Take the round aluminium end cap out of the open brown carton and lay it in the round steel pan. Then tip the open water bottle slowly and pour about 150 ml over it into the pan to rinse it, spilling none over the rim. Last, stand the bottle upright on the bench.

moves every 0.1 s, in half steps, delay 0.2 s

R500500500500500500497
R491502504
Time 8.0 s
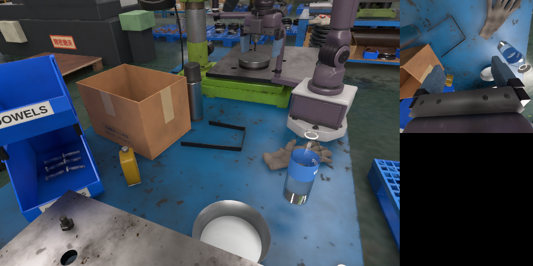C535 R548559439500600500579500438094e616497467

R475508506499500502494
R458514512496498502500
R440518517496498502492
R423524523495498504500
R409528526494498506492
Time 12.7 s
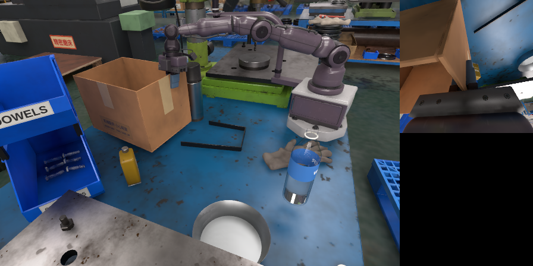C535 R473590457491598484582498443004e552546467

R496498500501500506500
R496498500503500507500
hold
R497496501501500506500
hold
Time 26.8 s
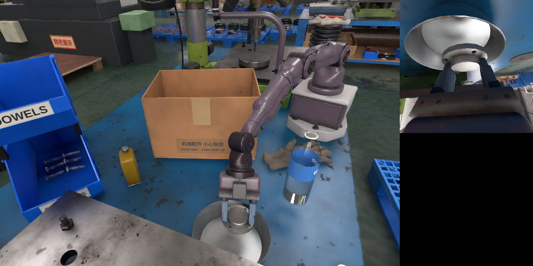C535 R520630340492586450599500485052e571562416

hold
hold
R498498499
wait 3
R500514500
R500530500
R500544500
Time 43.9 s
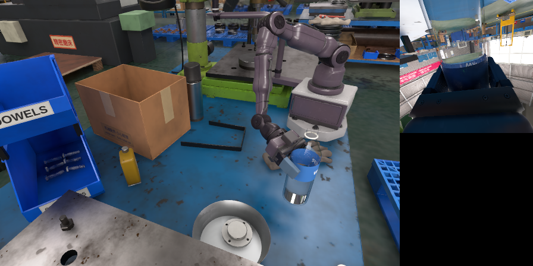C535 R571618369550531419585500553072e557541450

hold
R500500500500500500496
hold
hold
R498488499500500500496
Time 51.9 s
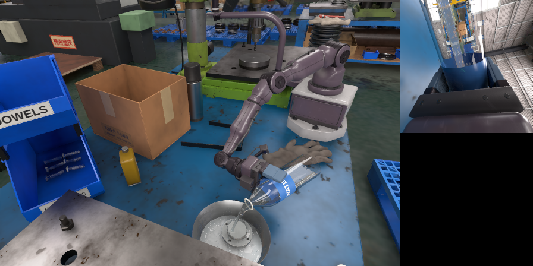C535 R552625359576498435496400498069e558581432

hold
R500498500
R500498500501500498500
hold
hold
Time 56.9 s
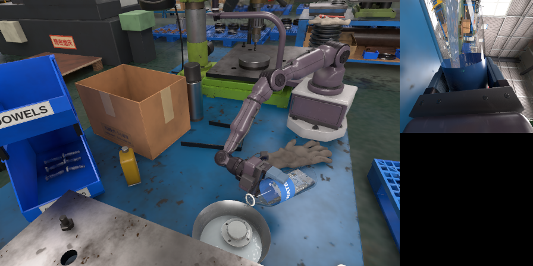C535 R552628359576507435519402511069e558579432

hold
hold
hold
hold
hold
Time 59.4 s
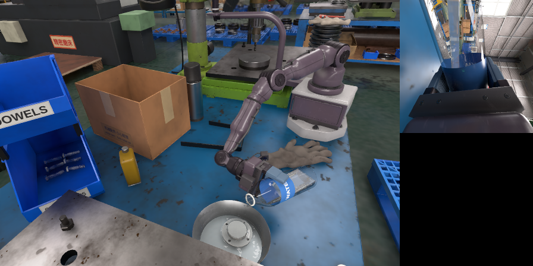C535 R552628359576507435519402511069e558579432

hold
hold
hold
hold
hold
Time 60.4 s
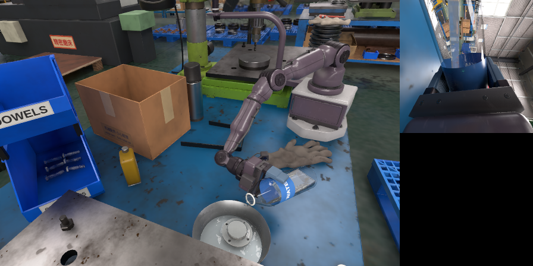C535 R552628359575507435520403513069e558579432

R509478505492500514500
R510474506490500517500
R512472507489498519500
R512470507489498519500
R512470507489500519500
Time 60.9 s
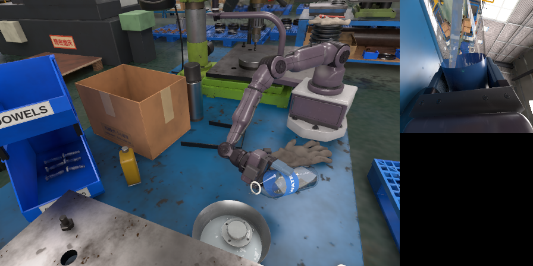C535 R555623360574512434533408520069e557568433

R512470507487500520500
R513472506487500520500
R512474507487500520500
R512476507486498519500
R512478507486498519500
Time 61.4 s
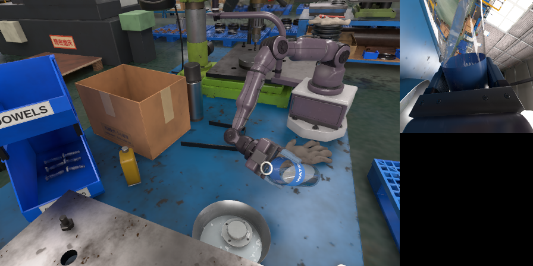C535 R558615362571519432551420531069e558555436

R515482507486500522500
R514484508485500524500
R514488508485500524500
R514490508484500526500
R514492508484500526500
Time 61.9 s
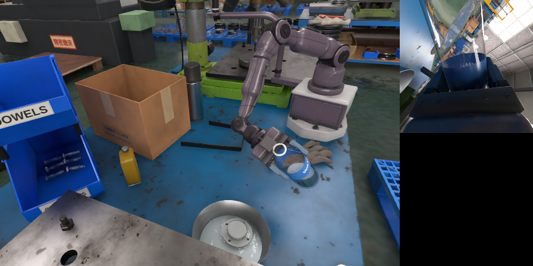C535 R562610364566524429567438541069e559545441

R516496508484498526500
R516498508483500527500
R515502509481500528500
R515502509481500528500
R515504509482500529500
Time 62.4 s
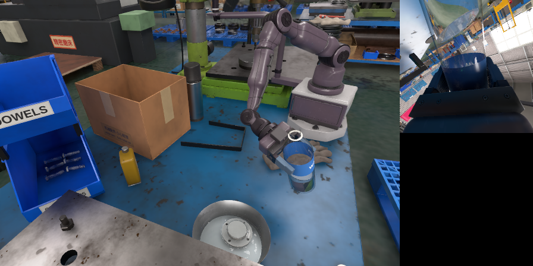C535 R566609366558529424581468550069e560538446

R516504508483498527500e503488511
R514508508485498524500
R510518506489500519500
R507528504492500514500
R503526502
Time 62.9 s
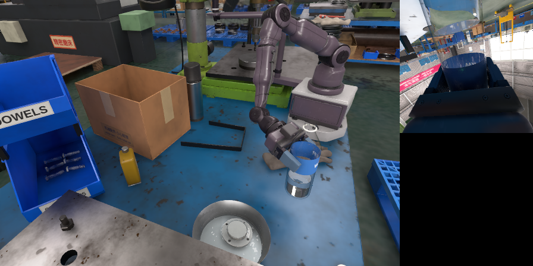C535 R570611368552531420585494553069e560536449

R502518501499500502500
R500512500
R500510500
R500508500
R500506500500500500525
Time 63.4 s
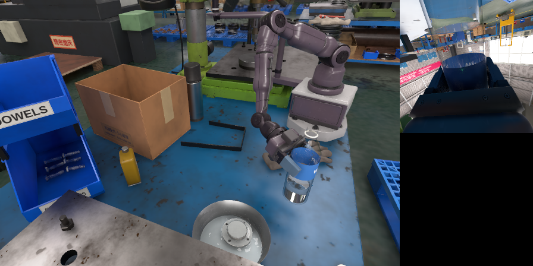C535 R571617369550531419585500553069e558541450

hold
hold
hold
hold
hold
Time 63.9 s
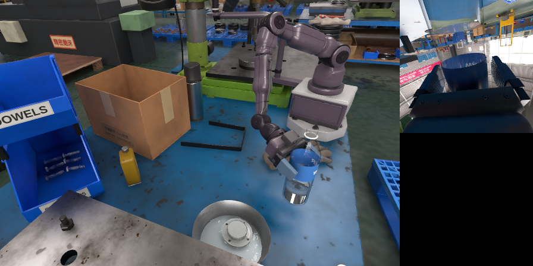C535 R571618369550531419585500553094e557541449

hold
hold
R493498512
R484496526
R476494539
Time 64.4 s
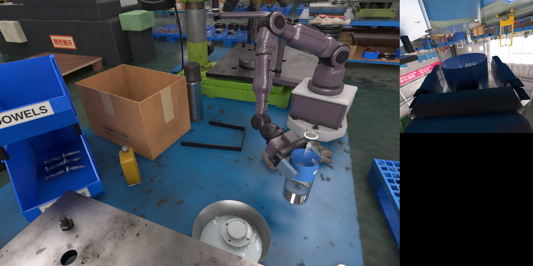C535 R570618370550531419585500553094e557541450

R470492549
R468482553
R468470553
R472458546
R478452536
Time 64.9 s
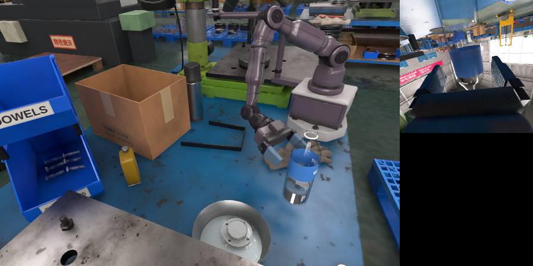C535 R563614381550531419585500553094e557538456

R484458526
R490470517
R495484509
hold
hold
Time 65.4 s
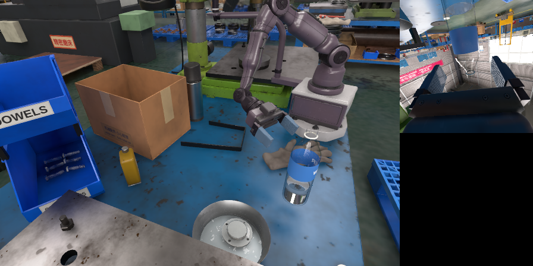C535 R558604389550531419585500553094e562529462

hold
hold
hold
hold
hold
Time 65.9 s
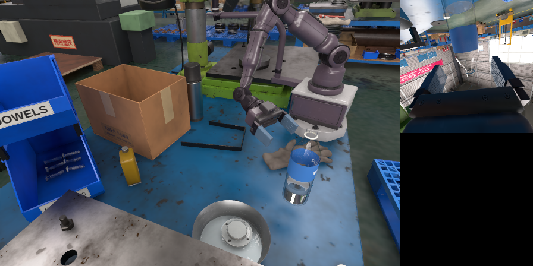C535 R558604389550531419585500553094e562528463

hold
hold
hold
hold
hold
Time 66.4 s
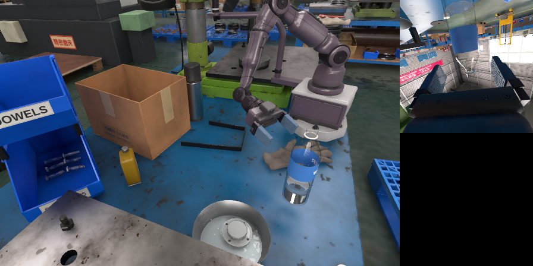C535 R558604389550531419585500553094e562528463

hold
hold
hold
hold
hold
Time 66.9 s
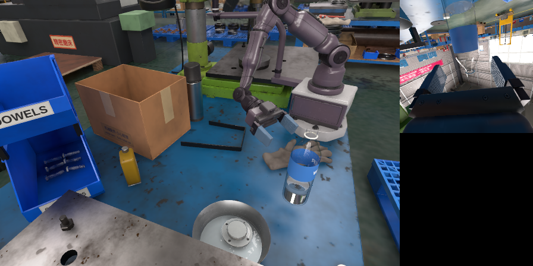C535 R558604389550531419585500553094e562528463

hold
hold
hold
hold
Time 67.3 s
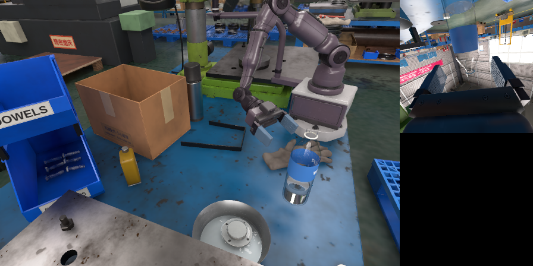C535 R558604389550531419585500553094e562528463

hold
hold
hold
hold
hold
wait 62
done
